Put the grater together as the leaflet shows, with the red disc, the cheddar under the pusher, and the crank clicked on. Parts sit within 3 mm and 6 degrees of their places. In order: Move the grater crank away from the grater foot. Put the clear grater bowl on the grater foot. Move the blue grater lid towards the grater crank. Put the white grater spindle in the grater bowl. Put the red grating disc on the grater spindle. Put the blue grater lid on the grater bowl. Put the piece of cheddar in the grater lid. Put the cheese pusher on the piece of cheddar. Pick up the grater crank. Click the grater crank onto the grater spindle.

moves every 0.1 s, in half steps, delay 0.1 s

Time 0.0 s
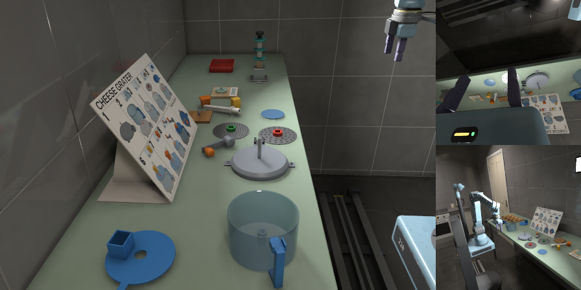C530 R617568481500600501490501400072e629498403

hold
R493500499500496500500
R482502499500488497500
R460510502498474493500
R435520503498460490479
R414532502501448487500
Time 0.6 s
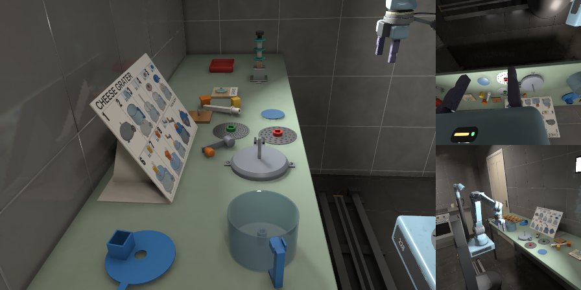C530 R609570482504600500508500400066e627499405

R400542503502438486500
R394548503504434484500
R391550506506434484500
R393548505509434487500
R393548505509434490500
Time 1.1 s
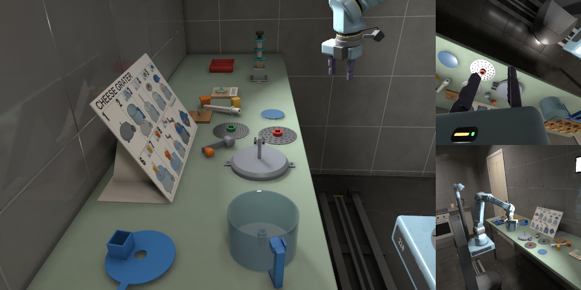C530 R580583482516598512564499423051e617503416

R391550506509436490500
R387554508512434490500e454528544
R390552508515434492500e454530542
R390552508515434495500
R388552506514436497500
